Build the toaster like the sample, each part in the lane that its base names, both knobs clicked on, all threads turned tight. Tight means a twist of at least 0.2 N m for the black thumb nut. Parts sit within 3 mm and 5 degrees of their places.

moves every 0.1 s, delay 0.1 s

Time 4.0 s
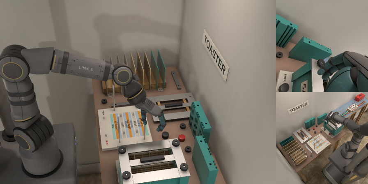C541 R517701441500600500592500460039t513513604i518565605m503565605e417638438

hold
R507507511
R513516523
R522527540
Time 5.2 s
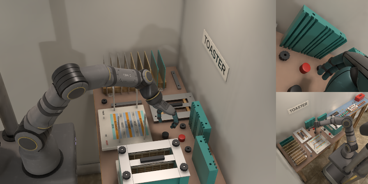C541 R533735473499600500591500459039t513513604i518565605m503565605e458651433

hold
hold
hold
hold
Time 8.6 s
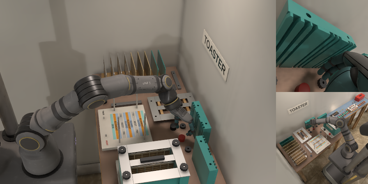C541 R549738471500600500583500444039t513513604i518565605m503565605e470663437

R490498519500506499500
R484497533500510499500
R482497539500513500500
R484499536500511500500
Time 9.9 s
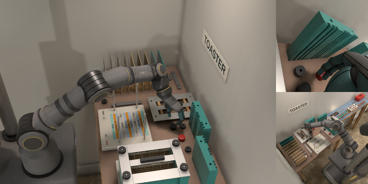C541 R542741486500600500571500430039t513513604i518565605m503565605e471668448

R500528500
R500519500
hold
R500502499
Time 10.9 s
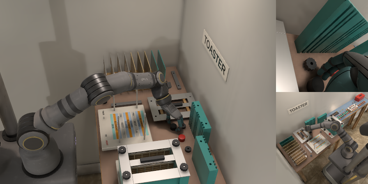C541 R542749486500600500572500431033t513516604i518562605m503562605e472671449

R500501500t500504500i500496500m500495500
Rt500504500i500496500m500495500
Rt500504500i500496500m500495500
Rt500504500i500496500m500495500
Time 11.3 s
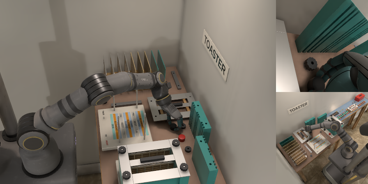C541 R542749486500600500572500431025t513520605i518558605m503557606e472671449

Rt499499500i500496500m500500499
Rt500502499i499500500m500499499
R500499499t500509498i500497499m500497499
R500498499t501517496i500493498m500494499e503502497
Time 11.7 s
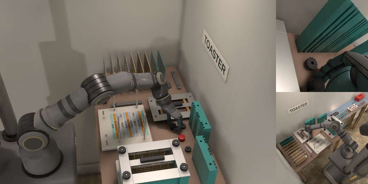C541 R542749486500600500572500431024t513520604i517557605m503556605e472671449

R500494499t501520494i500489497m500493498e501500496
R499483499m500492497
R496470500i499488497m501491497
R484456501
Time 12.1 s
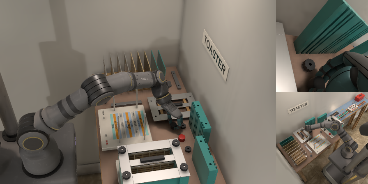C541 R541745486500600501572500431020t513523604i518556605m503556606e472669448

R468450502500499501500t500512497i499492498m501493498
R448458505500498501500
R434473507500497501500t501515496i500491497
R425488508500497500500t501517495i500490497m500492497e461464491
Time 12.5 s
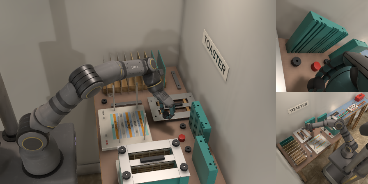C541 R527731488500600501573501432021t513522604i518555605m503555606e461656444

R421496508499497500500t501519494i500489497e461469494
R420499508499497501500i499490497e461473496
R420500508499497501500e459476499
R420500508500497501500e459480500
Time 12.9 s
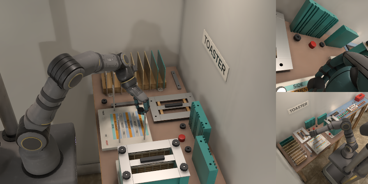C541 R500730490501600500576500435020t513522604i518555605m503555606e448646442

R421502508
R424507508500498501500
R432514507500498501500
R452522505500498501500
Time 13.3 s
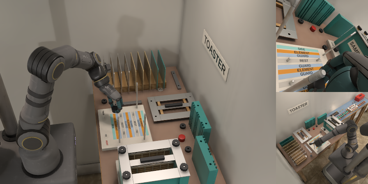C541 R475732492501600501578500437020t513522604i518555605m503555606e436641442

R473527502
R489521500
Rt500513497i500493498m501494498
hold
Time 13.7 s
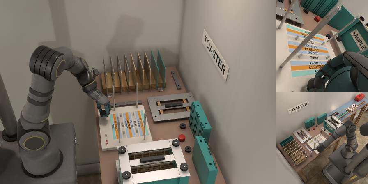C541 R467739492500600500578500438021t513522604i518555605m503555606e438643445

hold
R501500500
hold
hold
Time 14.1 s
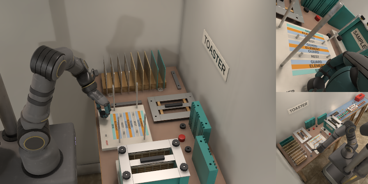C541 R467739492500600500578500438021t513522605i518555605m503555606e439643445

R501501503499500501500
R501503507498500502500
R502504506
R502504502
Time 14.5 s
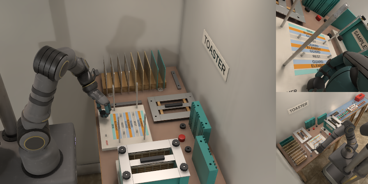C541 R468740494498600499578500438021t513522605i518555605m503555606e442644447

R501504498500500501500
R500504496
R501503497
R502502498
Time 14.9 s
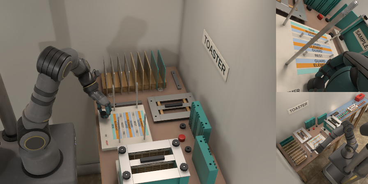C541 R468741493498600499578501438021t513522605i518555605m503555606e442645447

R501501499
R499501499
R499503499
R500505499
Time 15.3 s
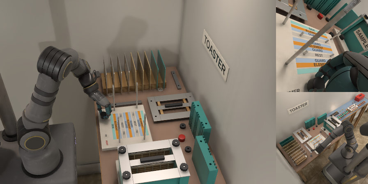C541 R467742493498600499578501438021t513522605i518555605m503555606e443645447

R502507500
R501507500
hold
hold
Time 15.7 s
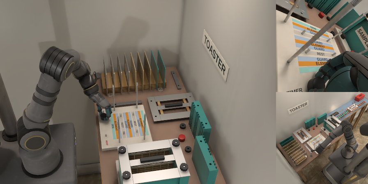C541 R468744493498600498578501438021t513522605i518555605m503555606e444646448

hold
Rt501510497i499495498m500495498
R501499500t500504499i500498499m500498499
Rt500499500i500501500m500501500
